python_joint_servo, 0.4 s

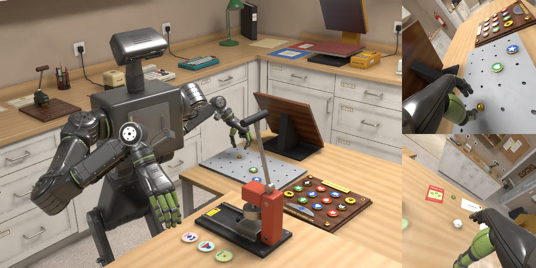R joints 71 43 -45 112 -125 103 -131, 503 -205 1115, 0 0 -100, 100 0 0, 96, tips 15 -12 123, 21 106 124, 4 106 125, -13 107 122, -28 104 102. L joints -41 -4 101 114 70 -84 -40, -64 549 876, 1 -1 -100, -77 -64 0, 35, tips 15 -22 125, 24 -72 125, 6 -72 125, -10 -40 66, -21 -39 60. Torso joints 452. Base. Camera 1467 -763 1822, -75 53 -40, 59 80 -4
right.servo_j([1.236, 0.752, -0.779, 1.961, -2.185, 1.802, -2.287])
right.gripper.move(0.096)
right.move_thumb(0.015, -0.012, 0.123)
right.move_index(0.021, 0.106, 0.124)
right.move_middle(0.004, 0.106, 0.125)
right.move_ring(-0.013, 0.107, 0.122)
right.move_little(-0.028, 0.104, 0.102)
left.servo_j([-0.721, -0.062, 1.755, 1.995, 1.224, -1.474, -0.690])
left.gripper.move(0.035)
left.move_thumb(0.015, -0.022, 0.125)
left.move_index(0.024, -0.072, 0.125)
left.move_middle(0.006, -0.072, 0.125)
left.move_ring(-0.010, -0.040, 0.066)
left.move_little(-0.021, -0.039, 0.060)
torso.move(0.452)
base.move(0.000, 0.000, 0.000)

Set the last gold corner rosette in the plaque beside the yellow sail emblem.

right.servo_j([1.238, 0.751, -0.778, 1.960, -2.184, 1.804, -2.288])
left.servo_j([-0.684, -0.065, 1.768, 1.980, 1.195, -1.494, -0.723])
torso.move(0.451)
